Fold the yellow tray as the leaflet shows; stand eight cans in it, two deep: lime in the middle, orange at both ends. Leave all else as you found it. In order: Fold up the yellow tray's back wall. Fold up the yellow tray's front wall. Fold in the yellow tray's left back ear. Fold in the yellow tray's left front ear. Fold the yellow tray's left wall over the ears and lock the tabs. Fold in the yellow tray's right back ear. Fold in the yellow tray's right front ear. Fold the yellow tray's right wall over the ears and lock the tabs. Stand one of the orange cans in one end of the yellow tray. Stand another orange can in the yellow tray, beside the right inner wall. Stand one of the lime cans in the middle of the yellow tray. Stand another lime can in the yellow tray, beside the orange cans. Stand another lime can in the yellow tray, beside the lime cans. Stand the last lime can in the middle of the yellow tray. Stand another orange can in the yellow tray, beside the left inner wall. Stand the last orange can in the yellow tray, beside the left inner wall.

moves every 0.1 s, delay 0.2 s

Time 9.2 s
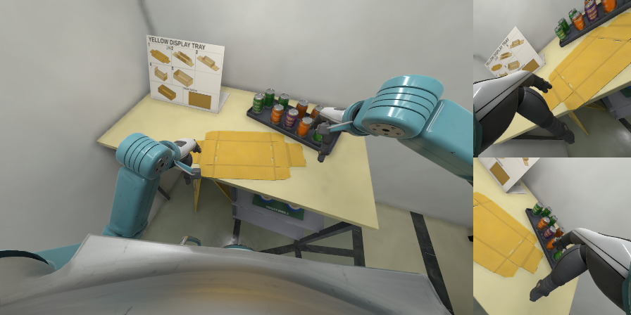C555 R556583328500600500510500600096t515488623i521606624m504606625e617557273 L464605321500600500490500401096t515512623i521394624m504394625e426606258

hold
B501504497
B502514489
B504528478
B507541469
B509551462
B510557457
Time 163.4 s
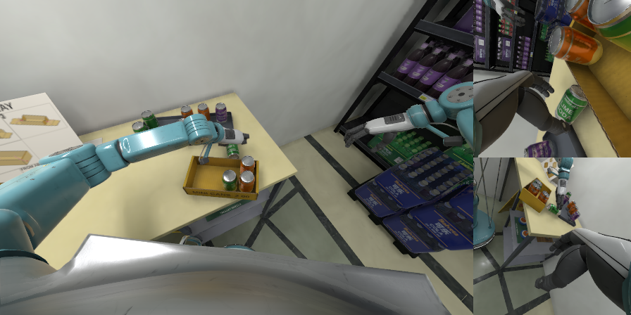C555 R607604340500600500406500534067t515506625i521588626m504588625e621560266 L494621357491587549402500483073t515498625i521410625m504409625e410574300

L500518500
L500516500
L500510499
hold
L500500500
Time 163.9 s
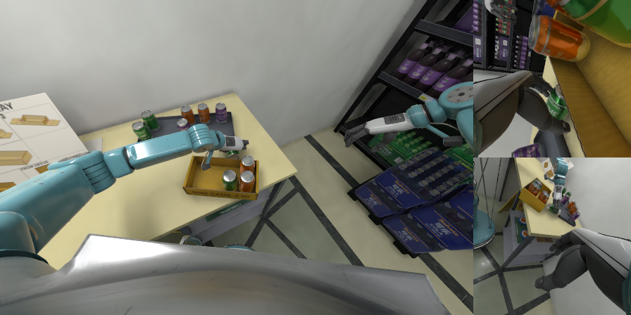C555 R607604340500600500406500534067t515506625i521588626m504588625e621560266 L494631357491587549401500483073t515498625i521410625m504409625e412578298

Lt500499500i500503500m500503500
Lt500493500i500509500m500508500
Lt500490500i500513500m500512500
Lt500490500i500513500m500512500
Lt500490500i500512500m500512500
Lt500490500i500505500m500511500
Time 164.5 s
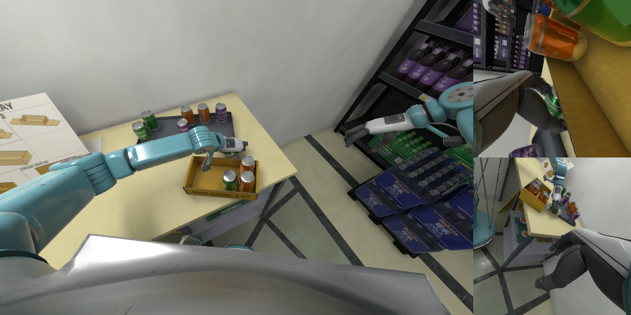C555 R607604340500600500406500534067t515506625i521588626m504588625e621560266 L494632357491587549401500483061t515492625i521417625m504416625e412578297

Lt500501500i501500500m500500499
Lt501489499i500506499m500502499
Lt502476496i500514497m500506497
Lt502468493i499520495m500510497
hold
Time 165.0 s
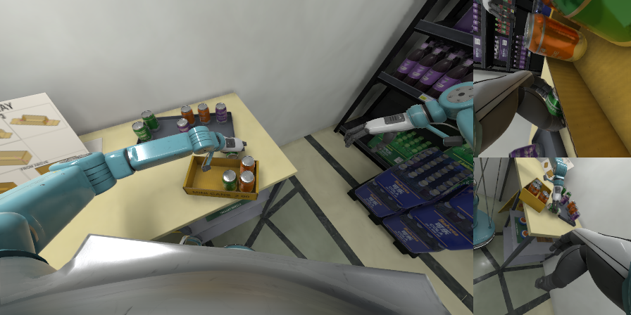C555 R607604340500600500406500534067t515506625i521588626m504588625e621560266 L494632357491587549402500483049t515488625i521424625m504424625e412578297

Lt502467492i499523494m500513497
Lt502468492
hold
hold
L500489500
L500478500
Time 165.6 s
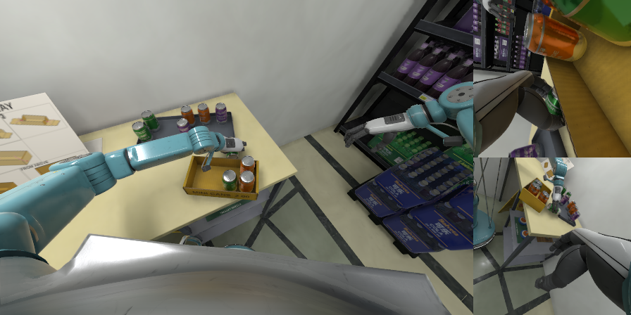C555 R607604340500600500406500534067t515506625i521588626m504588625e621560265 L494632357491587549402500483046t516486625i521426625m504425625e412578297

L501473501499499498500
L501477501496497497500
L501484502492495494500e498491506
L500492503488493491500
L499497503487492490500
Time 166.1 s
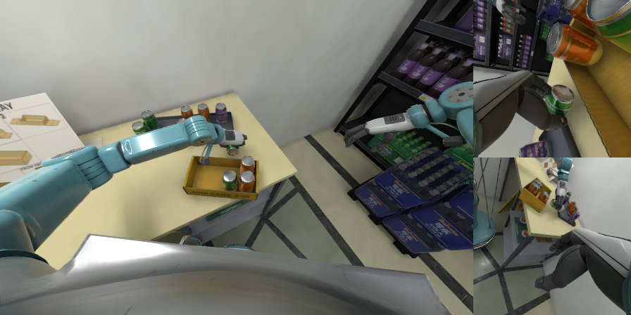C555 R607604340500600500406500534067t515506625i521588626m504588625e621560266 L495622357493589546402502480046t516486625i521426625m504425625e411575299

L500497502487492489500
L499498502487492489500
L499498502487492489500
L499498502487492489500
L499498502486492490500
